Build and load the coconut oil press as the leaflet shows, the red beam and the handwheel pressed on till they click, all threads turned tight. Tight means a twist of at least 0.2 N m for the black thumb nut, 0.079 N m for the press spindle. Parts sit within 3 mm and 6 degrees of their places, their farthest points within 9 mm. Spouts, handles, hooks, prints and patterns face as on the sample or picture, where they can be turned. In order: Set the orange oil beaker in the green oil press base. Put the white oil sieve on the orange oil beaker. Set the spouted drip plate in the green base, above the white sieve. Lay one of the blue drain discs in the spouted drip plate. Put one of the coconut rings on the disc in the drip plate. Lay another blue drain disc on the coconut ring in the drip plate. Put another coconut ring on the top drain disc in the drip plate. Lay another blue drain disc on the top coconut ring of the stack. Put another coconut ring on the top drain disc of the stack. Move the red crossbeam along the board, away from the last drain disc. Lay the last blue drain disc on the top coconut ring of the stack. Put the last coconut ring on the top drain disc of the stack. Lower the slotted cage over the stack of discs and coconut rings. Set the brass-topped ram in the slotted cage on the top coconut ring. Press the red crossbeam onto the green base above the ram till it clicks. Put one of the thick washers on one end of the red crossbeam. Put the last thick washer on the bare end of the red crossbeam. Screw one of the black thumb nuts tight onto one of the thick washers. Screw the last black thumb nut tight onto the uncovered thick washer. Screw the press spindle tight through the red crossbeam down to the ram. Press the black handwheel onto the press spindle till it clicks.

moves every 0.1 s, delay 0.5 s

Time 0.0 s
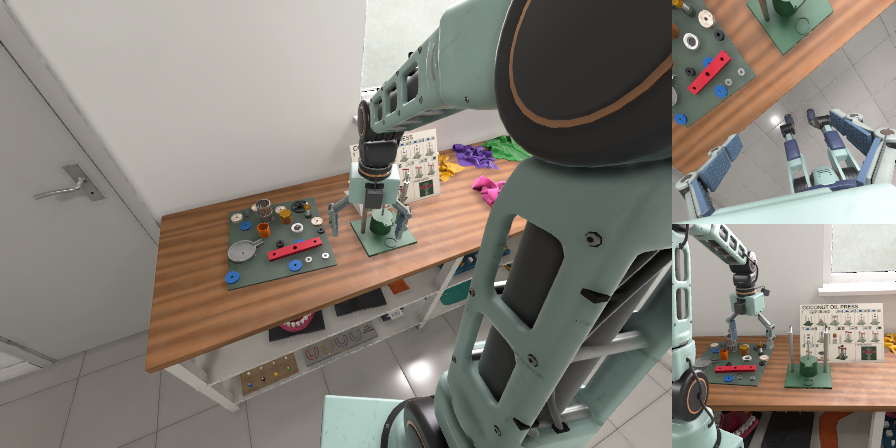C545 R518610356500600500600500495138e531499279

hold
B503502504
B510508516
B519516532
B527523547
B534529558
B538533565
B540535570
B539535570
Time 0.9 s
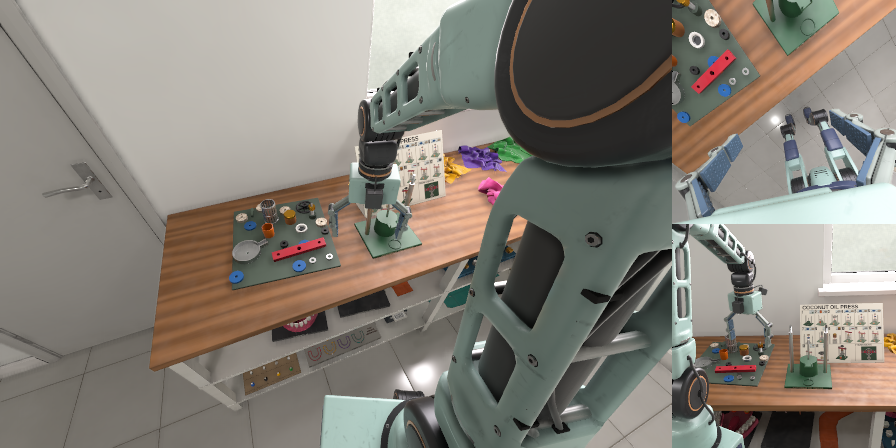C545 R518610356500600501600500495138e530499279

B537533565
B532528556
B526523545
B518515531
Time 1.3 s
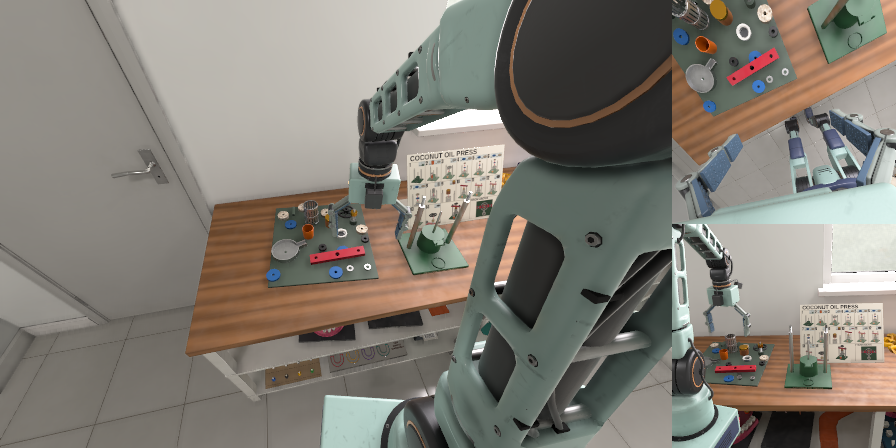C545 R518610356500600500600500495138e531499279

B508507515
hold
hold
hold
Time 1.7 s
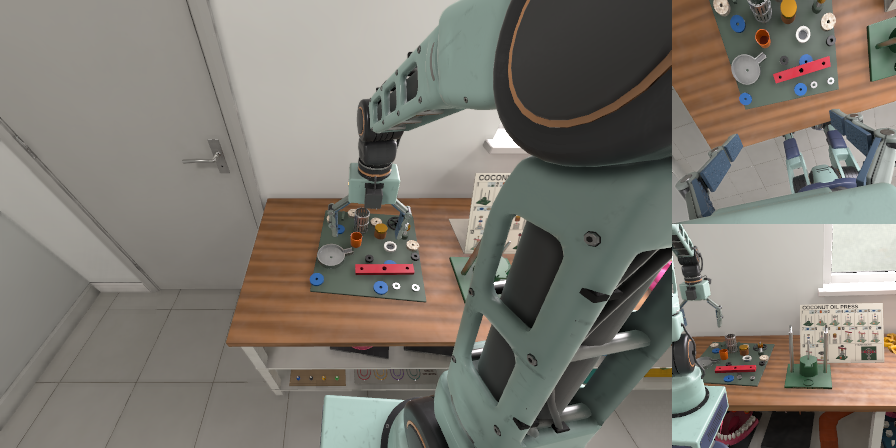C545 R518610356501600500600499495138e531499279

hold
hold
hold
hold
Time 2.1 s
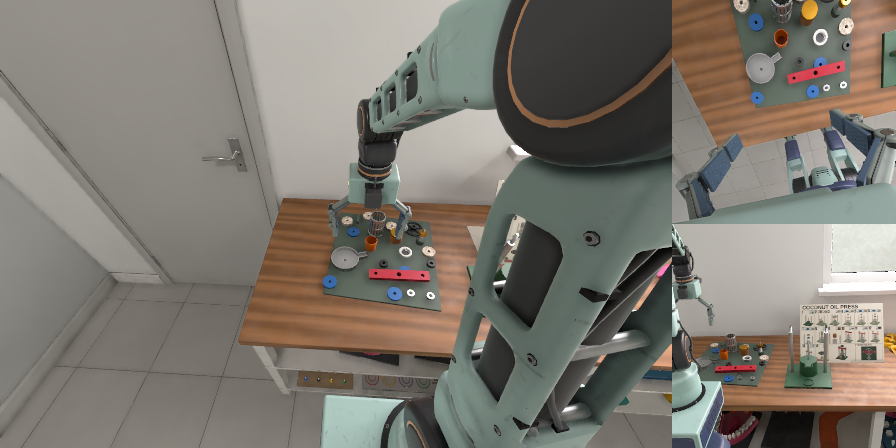C545 R518610356500600500600500495138e531499279

hold
R502502506
R503506514
R504516525
R505525534500501500460
R506535541500502500460
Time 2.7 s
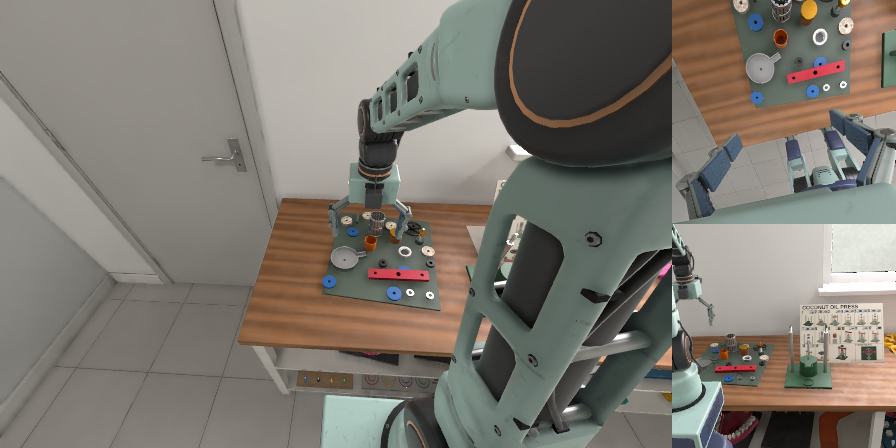C545 R518610356500600500600500495138e531499279

R507540544500502500460
R507543544501501500460
R507544544501501500460
R509544542501502500460
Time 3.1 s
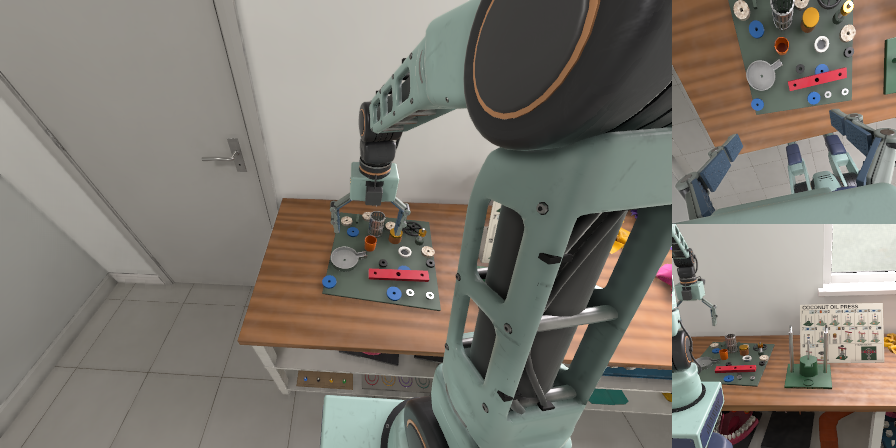C545 R520617366500600500600500494138e529503290

R511544539501502500464
R512538532
R513530525
R511520516
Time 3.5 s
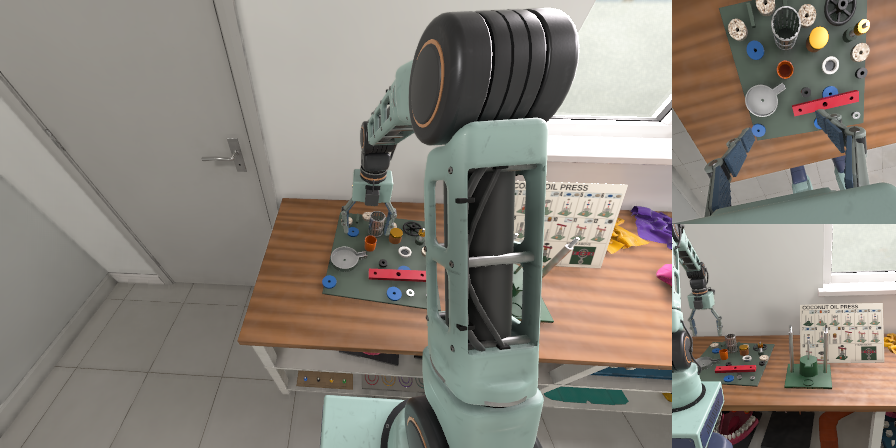C545 R523635385500600499600499492091e528516313

R509512508
R505505502
hold
hold
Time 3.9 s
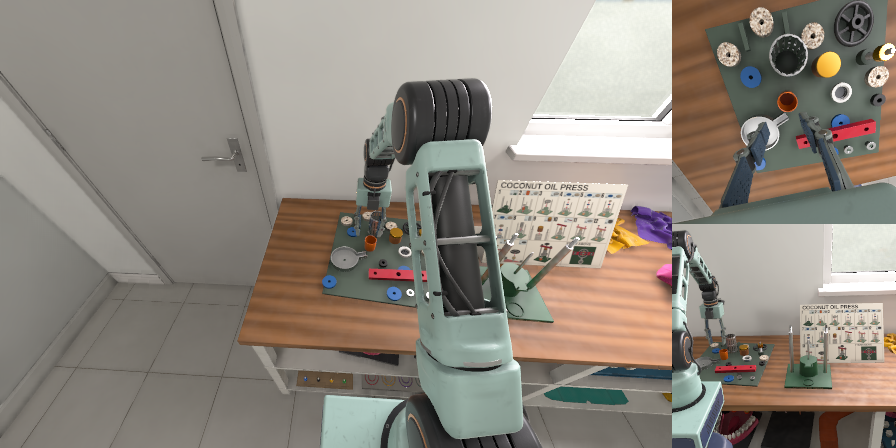C545 R528652399500600499600499490055e530532328

hold
hold
hold
hold
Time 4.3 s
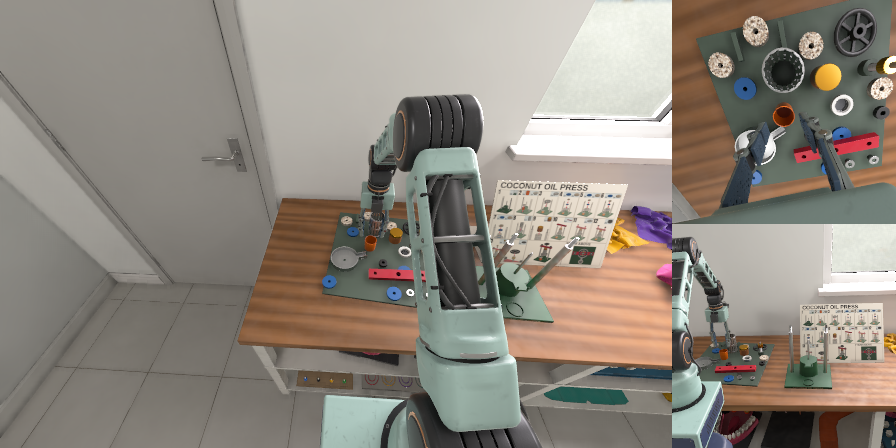C545 R531655401500600500600500490055e531534330

R500507501
R500515502500501500500
R500522502
R500524501
R500520500
R500514500
R500507500
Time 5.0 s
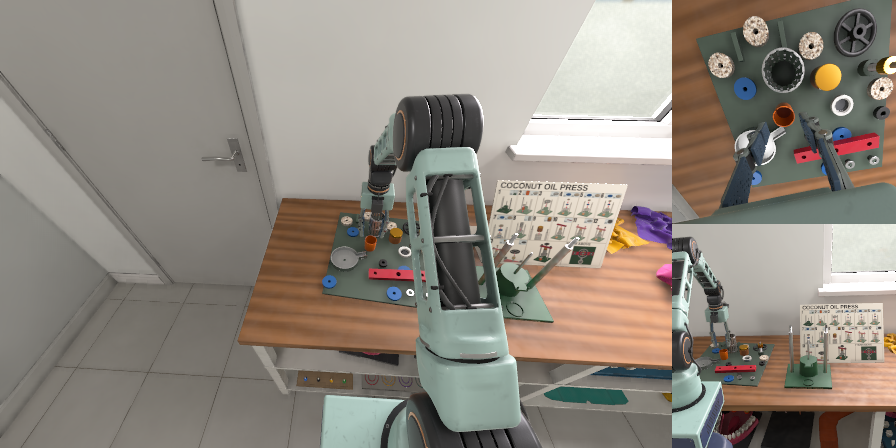C545 R531657402501600500600499490055e531536331

hold
hold
R500499500500500500484
hold
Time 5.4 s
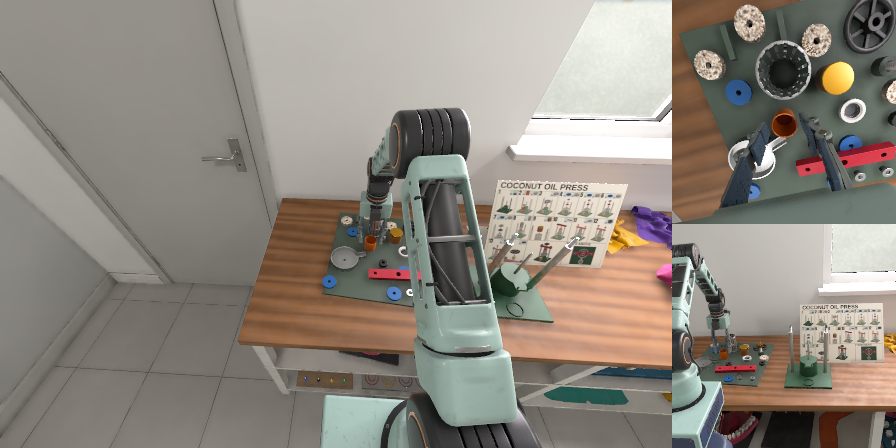C545 R531666402501600500599499489055e531541334

R500500500
hold
hold
hold
